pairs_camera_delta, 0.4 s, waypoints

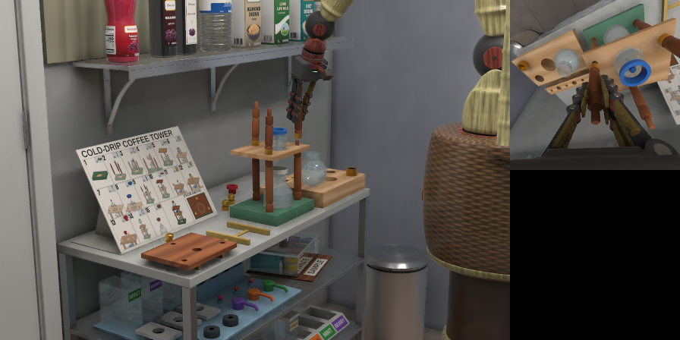R 126 -163 2216, -19 85 49, -81 14 -57, 21. Base. Camera 657, 0 -97 -24

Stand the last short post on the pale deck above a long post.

position x=-1 y=+9 z=+3 rotation rx=+0.7 ry=-0.1 rz=+0.6 grip=-8 | base forward=+0 left=+0 turn_left=+0.0
